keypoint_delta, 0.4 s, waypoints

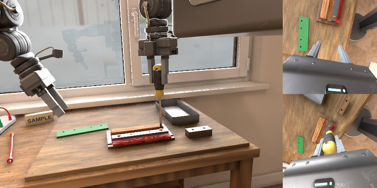R 47 101 613, 0 100 0, 78 0 -62, 33. L -238 163 560, 47 88 10, 20 0 -98, 56. Camera 1048, -1 23 97, 100 5 0

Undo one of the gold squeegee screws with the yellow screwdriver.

R499500503536499486462499511 L500500500
